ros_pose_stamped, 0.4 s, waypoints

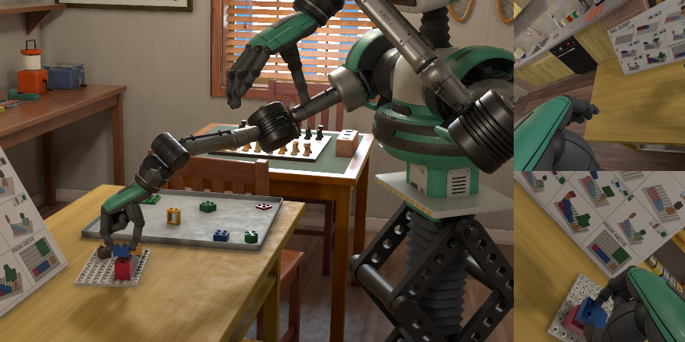R 657 -76 78, -2 0 -100, 95 -31 -2, 15, tips 16 25 124, 17 66 125, 6 45 62, -10 42 56, -22 42 51. L 460 291 440, 0 0 -100, -100 0 0, 96, tips 15 12 123, 21 -106 124, 4 -106 125, -13 -107 122, -28 -104 102. Base. Camera 806 1405 637, -27 -93 -26, -96 28 2
right_pose: {position: {x: 0.6571, y: -0.0756, z: 0.0783}, orientation: {x: -0.808, y: -0.589, z: 0.010, w: 0.006}}
right_gripper: {position: 0.0154}
right_thumb: {thumb_x: 0.0165, thumb_y: 0.0251, thumb_z: 0.1239}
right_index: {index_x: 0.0167, index_y: 0.0656, index_z: 0.1254}
right_middle: {middle_x: 0.0063, middle_y: 0.0454, middle_z: 0.0624}
right_ring: {ring_x: -0.0104, ring_y: 0.0420, ring_z: 0.0562}
right_little: {little_x: -0.0219, little_y: 0.0421, little_z: 0.0509}
left_pose: {position: {x: 0.4599, y: 0.2907, z: 0.4402}, orientation: {x: 0.707, y: -0.707, z: 0.000, w: 0.002}}
left_gripper: {position: 0.0960}
left_thumb: {thumb_x: 0.0151, thumb_y: 0.0120, thumb_z: 0.1231}
left_index: {index_x: 0.0211, index_y: -0.1057, index_z: 0.1242}
left_middle: {middle_x: 0.0040, middle_y: -0.1062, middle_z: 0.1253}
left_ring: {ring_x: -0.0125, ring_y: -0.1069, ring_z: 0.1215}
left_little: {little_x: -0.0281, little_y: -0.1044, little_z: 0.1022}
base: {forward: 0.0000, left: 0.0000, turn_left: 0.000}

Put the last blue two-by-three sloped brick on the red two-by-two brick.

right_pose: {position: {x: 0.6571, y: -0.0756, z: 0.0763}, orientation: {x: -0.808, y: -0.588, z: 0.008, w: 0.006}}
right_gripper: {position: 0.0000}
right_thumb: {thumb_x: 0.0183, thumb_y: 0.0474, thumb_z: 0.1170}
right_index: {index_x: 0.0190, index_y: 0.0436, index_z: 0.1177}
right_middle: {middle_x: 0.0063, middle_y: 0.0447, middle_z: 0.0632}
right_ring: {ring_x: -0.0101, ring_y: 0.0419, ring_z: 0.0564}
right_little: {little_x: -0.0213, little_y: 0.0412, little_z: 0.0515}
left_pose: {position: {x: 0.4604, y: 0.2912, z: 0.4406}, orientation: {x: 0.707, y: -0.707, z: 0.000, w: 0.001}}
base: {forward: 0.0001, left: 0.0000, turn_left: 0.000}
